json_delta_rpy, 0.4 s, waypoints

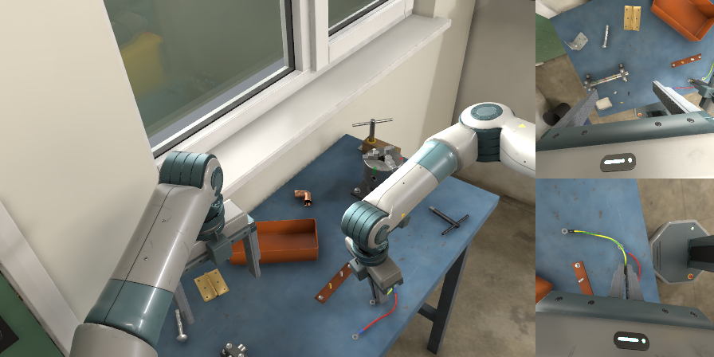R 500 -18 20, -4 -19 -98, -97 23 0, 6. L 590 303 243, 0 0 -100, 0 -100 0, 128. Camera 129 487 903, 63 -42 -65, -62 -78 -9

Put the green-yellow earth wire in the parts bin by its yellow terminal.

{"right": {"position": {"x": 22.8, "y": 2.8, "z": 144.5}, "rotation": {"roll": -0.3, "pitch": 0.1, "yaw": 12.6}, "grip": 0.05}, "left": {"position": {"x": 0.0, "y": -0.1, "z": 0.2}, "rotation": {"roll": 0.1, "pitch": -0.1, "yaw": 0.0}}}
